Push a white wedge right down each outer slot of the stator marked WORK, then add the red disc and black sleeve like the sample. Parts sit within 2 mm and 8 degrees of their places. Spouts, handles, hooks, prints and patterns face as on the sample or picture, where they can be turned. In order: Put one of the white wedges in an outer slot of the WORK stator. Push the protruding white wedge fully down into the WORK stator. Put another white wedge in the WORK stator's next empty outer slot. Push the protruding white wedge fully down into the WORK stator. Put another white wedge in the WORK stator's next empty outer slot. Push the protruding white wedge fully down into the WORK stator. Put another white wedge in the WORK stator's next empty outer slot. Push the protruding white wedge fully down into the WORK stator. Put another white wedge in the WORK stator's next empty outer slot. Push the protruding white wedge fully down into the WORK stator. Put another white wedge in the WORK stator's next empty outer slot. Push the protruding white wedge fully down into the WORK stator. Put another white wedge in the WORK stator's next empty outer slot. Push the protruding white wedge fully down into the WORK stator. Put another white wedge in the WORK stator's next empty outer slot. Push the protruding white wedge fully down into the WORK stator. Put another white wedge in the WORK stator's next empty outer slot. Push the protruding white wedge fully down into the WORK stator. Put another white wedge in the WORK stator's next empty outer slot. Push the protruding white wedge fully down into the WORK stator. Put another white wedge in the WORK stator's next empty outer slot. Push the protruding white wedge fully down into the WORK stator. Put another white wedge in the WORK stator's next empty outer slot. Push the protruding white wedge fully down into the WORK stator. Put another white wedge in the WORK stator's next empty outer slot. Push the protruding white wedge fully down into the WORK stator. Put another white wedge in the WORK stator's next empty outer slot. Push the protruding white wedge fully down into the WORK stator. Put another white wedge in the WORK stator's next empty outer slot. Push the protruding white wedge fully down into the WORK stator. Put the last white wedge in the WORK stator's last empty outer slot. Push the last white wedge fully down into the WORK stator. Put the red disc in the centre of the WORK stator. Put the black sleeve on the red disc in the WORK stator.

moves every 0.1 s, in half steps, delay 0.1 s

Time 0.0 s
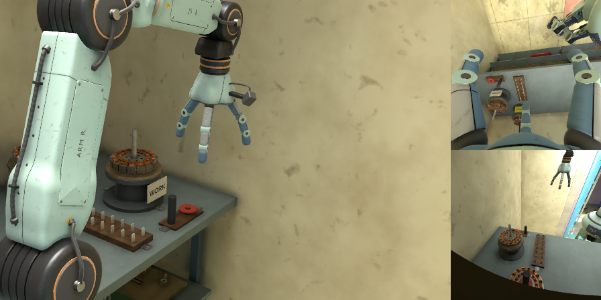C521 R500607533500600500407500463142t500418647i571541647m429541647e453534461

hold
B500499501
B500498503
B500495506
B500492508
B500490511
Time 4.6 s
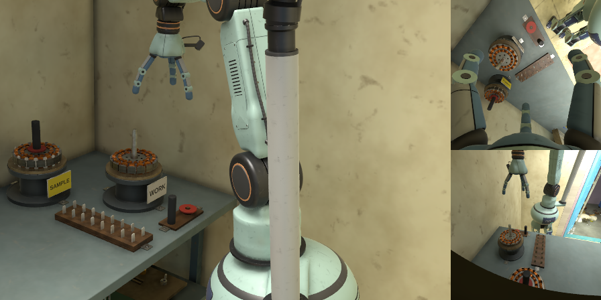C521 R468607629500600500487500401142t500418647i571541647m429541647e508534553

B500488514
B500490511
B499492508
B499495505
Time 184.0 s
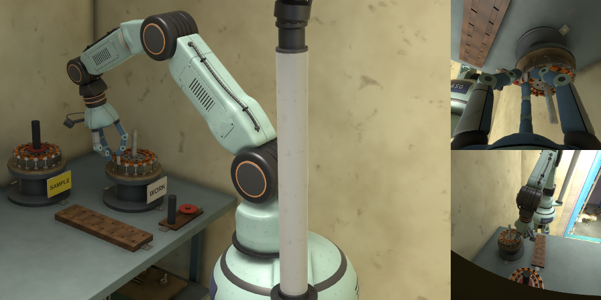C521 R431659635528596503539486591018t500483646i515509646m486509645e473563581

R500530500
R500528500m499499502
R500528500m499499502
R500528500m499499503
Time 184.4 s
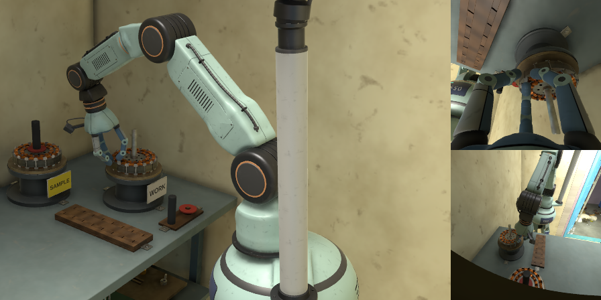C521 R431662635528596503539486591019t500483646i515509646m485509645e472564582

R500528500
hold
hold
R500504500498494505500t500487500i511507500m486505504
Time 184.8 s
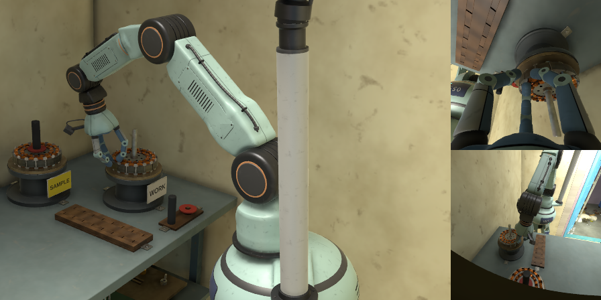C521 R432663635529596504538485591019t500483646i515509646m485510645e472565582

R501482497497486508500t500475500i522513500m472513503
R511468490497484508500t500476500m467516501
R524462480499482507500m483510498
R549476468499478507500m497503498
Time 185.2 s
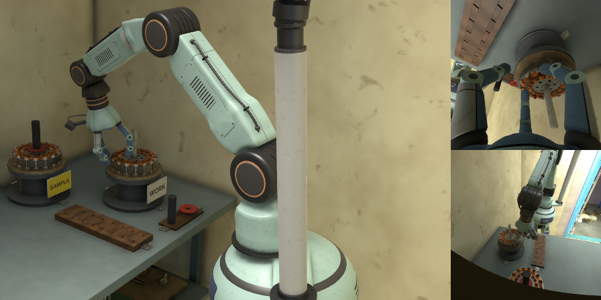C521 R433658633524597505530488595067t500460647i533519647m460521649e475560579

R575488463497472508500m505499499
R596494475495468509500
R604498491495468509500
R606506501495468509500
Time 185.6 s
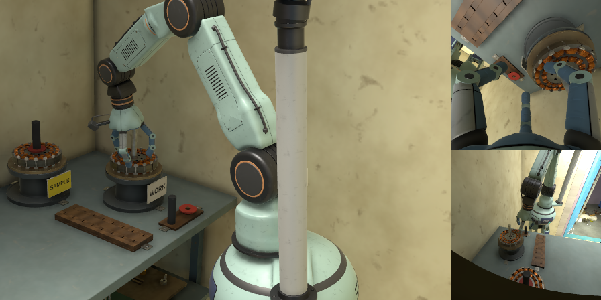C521 R450656627516598508509491599071t500457646i537522646m462522647e487547571

R606518506495468509500
R601536508493466508500
R593550510492466506500
R582564510494468505500
